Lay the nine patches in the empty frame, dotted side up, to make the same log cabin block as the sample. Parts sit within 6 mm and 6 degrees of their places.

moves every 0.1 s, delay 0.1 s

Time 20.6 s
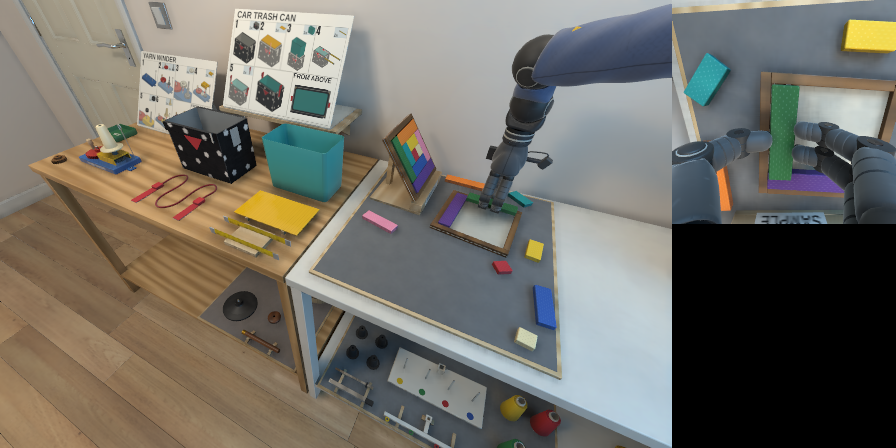C541 R606623408502600499442500418023t500475659i515521660m485521660e636499310

R500503500
R498501501500500501500
R498502501501500501500
R499505501502500502500
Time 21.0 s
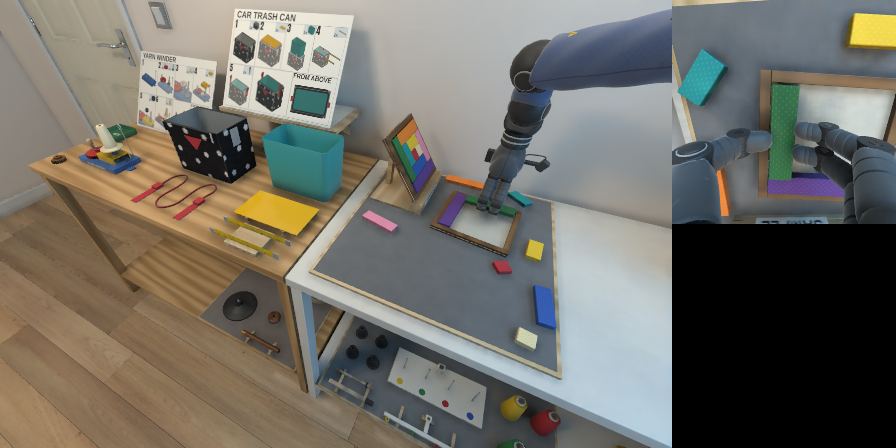C541 R606625409502600499442500418023t500475659i515521660m485521660e636501311

hold
hold
hold
hold
R499499500t500504499i500496499m500497499
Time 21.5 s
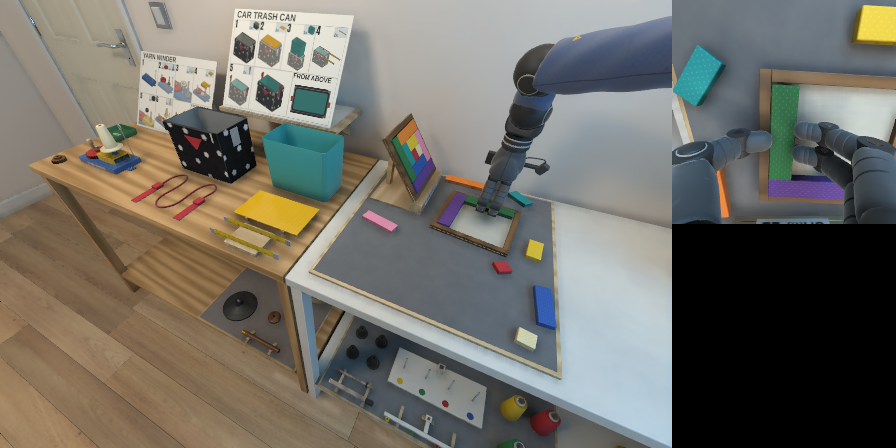C541 R606626409500600500442500418023t500475659i515521660m485521660e638502310

R499500500t500501500i500499500m500499500
Rt500498500i500502500m500502500
R499497499t500497500i500503500m500503500
R499490500500499499500t500495500i500505500m500505500
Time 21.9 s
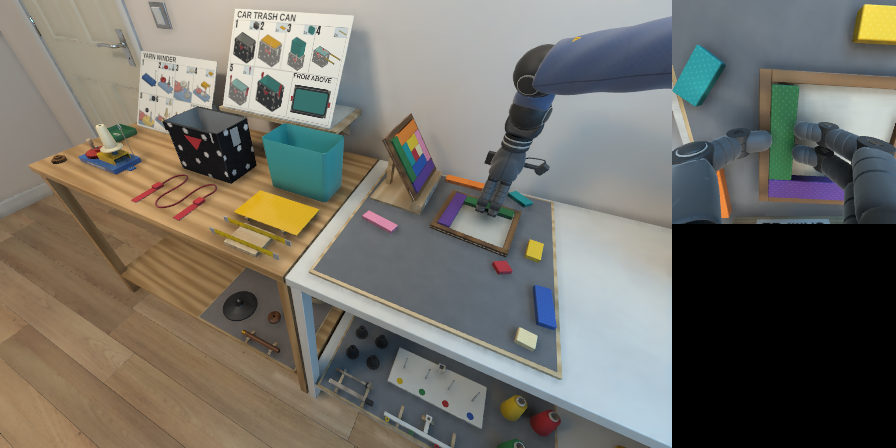C541 R606626409500600500442500418025t500474659i515521660m485521660e638502311

R500481503500496498500t500493500i500509500m500509500
R501477512501486494500t500496500
R502479522502475490500
R502486531501466485500e462493524
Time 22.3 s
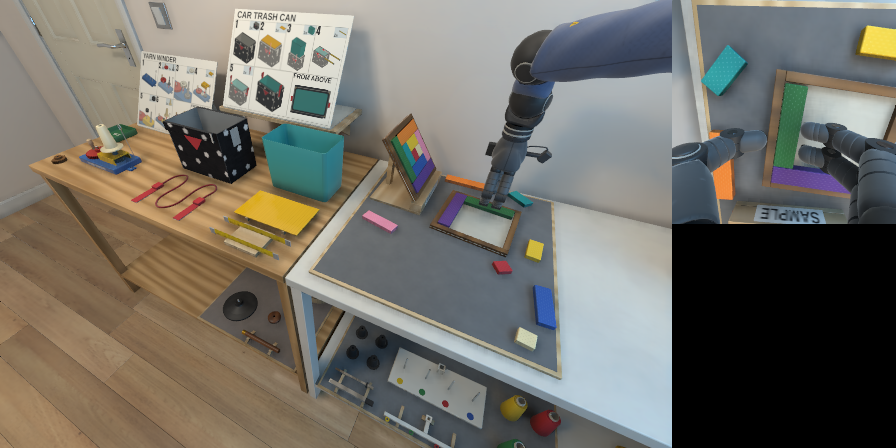C541 R606621412504600501450503414038t500468659i515528660m485528660e634498311

R504492536500462482500e457497528
R505497538497460481500e457505530
R506498538496460480500e456507529
R504501535493461479500e459514528
